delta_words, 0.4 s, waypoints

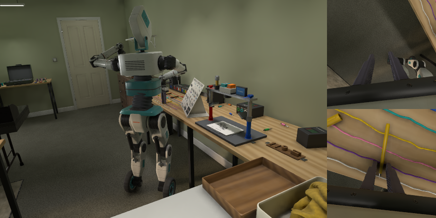R -33 577 2116, 0 100 0, 58 0 -81, 24. L -435 239 2160, 0 100 0, 100 0 -9, 39. Base. Camera 576, -2 29 96, 100 7 0

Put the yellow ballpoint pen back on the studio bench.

R up 64 tipaway 0 L right 0 tipaway 0 B500500500
